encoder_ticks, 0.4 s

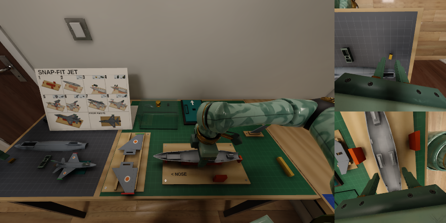R joints 84 55 -84 137 113 -111 43, 360 -200 859, 0 0 -100, -96 27 0, 63. L joints 80 55 -62 54 110 -110 2, 570 535 856, 1 0 -100, 49 87 0, 26. Torso joints 248. Base. Camera 185 -23 1287, 70 -20 -68, -28 -96 0
2999,2675,1097,3607,3332,779,2538,63,2963,2678,1344,2661,3302,791,2070,26,248,0,0,2048

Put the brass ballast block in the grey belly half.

3137,2698,1112,3590,3499,739,2616,30,2927,2654,1349,2620,3264,854,2023,26,248,0,0,2048
